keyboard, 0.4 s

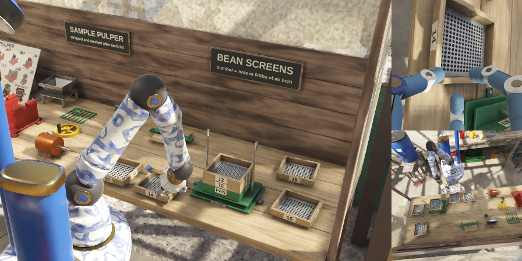R -73 980 1402, -20 72 66, 74 -34 59, 35, tips 0 -25 146, 21 13 146, -22 13 146. Base. Camera 1859, 1 47 88, 100 -3 0

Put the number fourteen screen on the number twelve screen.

> a2 f21 s3 q1 l1
